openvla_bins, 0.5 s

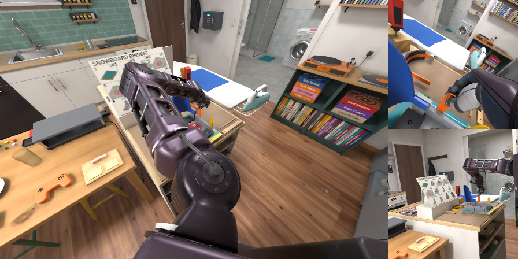R 35 -134 764, -17 52 84, 76 -47 45, 0, tips 12 33 104, 20 44 106, 5 45 105, -8 36 48, -18 35 43. Base. Head -78 46. Camera 608, 0 -69 -72

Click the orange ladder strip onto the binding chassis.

129 136 135 127 127 129 0 128 128 128 128 128 128 128 128 128 128 128 128 128 128 128 128 128 128 128 128
